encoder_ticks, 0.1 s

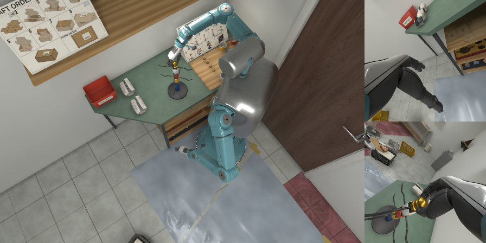R joints 92 38 -90 101 90 -54 -1, 473 -70 1164, 1 -2 -100, 44 90 -1, 25, tips 16 28 124, 24 68 125, 7 68 126. L joints -46 40 -5 108 -5 -22 44, 189 360 800, 0 0 -100, -100 0 0, 96, tips 15 12 123, 21 -106 124, 4 -106 125. Torso joints 456. Base. Camera -52 740 2586, 19 -31 -93, -89 -46 -3
3100,2479,1029,3202,3067,1432,2042,25,16,28,124,24,68,125,7,68,126,1530,2499,1989,3275,1993,1797,2553,96,15,12,123,21,-106,124,4,-106,125,456,0,0,2048

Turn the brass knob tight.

3083,2478,1049,3295,2825,1354,2456,10,17,44,119,23,61,123,6,59,122,1531,2499,1988,3275,1993,1796,2553,96,15,12,123,21,-106,124,4,-106,125,456,0,0,2048
